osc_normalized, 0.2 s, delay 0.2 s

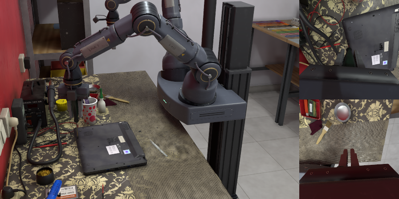R 341 -378 233, 0 0 -100, 0 -100 0, 8. L 572 176 127, 0 0 -100, -97 26 0, 26. Base. Camera 588 1452 747, -22 -89 -41, -97 23 1

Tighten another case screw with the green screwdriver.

[0.000, 0.000, 0.000, 0.000, 0.000, 0.000, 0.84, 0.005, -0.001, 0.002, -0.004, -0.001, 0.651, 1.00, 0.000, 0.000, 0.000]
